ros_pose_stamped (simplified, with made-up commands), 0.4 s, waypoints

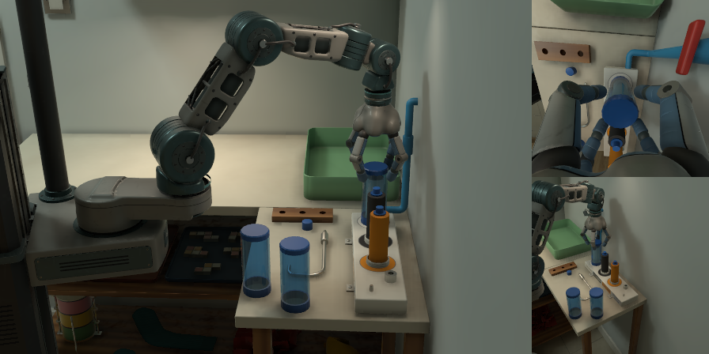R 657 27 169, 0 0 -100, 55 -84 0, 67, tips 0 -43 157, 43 0 157, 0 43 157, -43 0 157. Base. Camera 150 -1413 812, 16 90 -40, 98 -19 -3
pose: {position: {x: 0.6568, y: 0.0267, z: 0.1691}, orientation: {x: 0.958, y: 0.285, z: 0.001, w: 0.001}}
gripper: {position: 0.0675}
thumb: {thumb_x: 0.0000, thumb_y: -0.0433, thumb_z: 0.1575}
index: {index_x: 0.0434, index_y: 0.0000, index_z: 0.1574}
middle: {middle_x: 0.0000, middle_y: 0.0432, middle_z: 0.1572}
ring: {ring_x: -0.0433, ring_y: 0.0000, ring_z: 0.1573}
base: {forward: 0.0000, left: 0.0000, turn_left: 0.000}

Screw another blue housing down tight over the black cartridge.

pose: {position: {x: 0.6524, y: 0.0216, z: 0.1930}, orientation: {x: 0.956, y: 0.294, z: 0.001, w: 0.001}}
gripper: {position: 0.0691}
thumb: {thumb_x: 0.0000, thumb_y: -0.0444, thumb_z: 0.1577}
index: {index_x: 0.0447, index_y: 0.0000, index_z: 0.1576}
middle: {middle_x: 0.0000, middle_y: 0.0443, middle_z: 0.1572}
ring: {ring_x: -0.0443, ring_y: 0.0000, ring_z: 0.1573}
